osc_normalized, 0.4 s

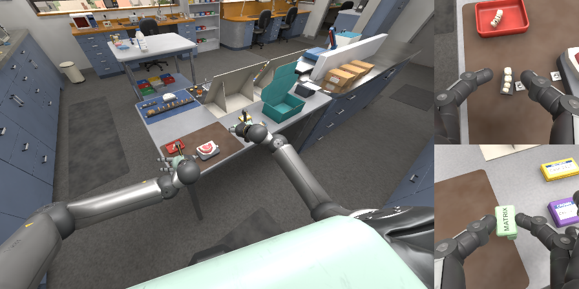R 662 -282 974, 82 -1 -57, 0 -100 3, 18, tips 0 -20 145, 23 78 145, 0 16 146, -23 78 145. L 562 31 938, 76 12 -64, 11 -99 -6, 30, tips 0 25 145, 23 -99 132, 0 -23 146, -23 -99 132. Base. Camera 130 -22 1498, 63 -18 -75, -27 -96 0

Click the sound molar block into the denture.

[0.000, 0.000, 0.000, 0.000, 0.000, 0.000, 0.95, 0.000, 0.000, 0.000, 0.000, 0.000, 0.000, 0.000, 0.000, 0.000, 0.000, 0.000, 0.000, -0.001, 0.001, -0.009, 0.000, 0.000, 0.000, 0.53, 0.000, -0.011, 0.003, 0.000, 0.000, 0.000, 0.000, 0.007, 0.000, 0.000, 0.000, 0.000, 0.000, 0.000, 0.000]
